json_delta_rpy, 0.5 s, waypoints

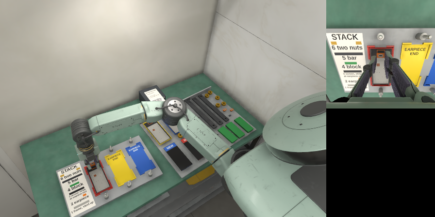R 667 422 59, 0 0 -100, -4 -100 0, 20. Base. Camera 62 479 1021, 56 -39 -73, -53 -84 4

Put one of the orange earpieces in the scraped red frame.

{"arm": {"position": {"x": -0.1, "y": -0.4, "z": -11.7}, "rotation": {"roll": 0.1, "pitch": -0.1, "yaw": 0.0}, "grip": 0.15}}
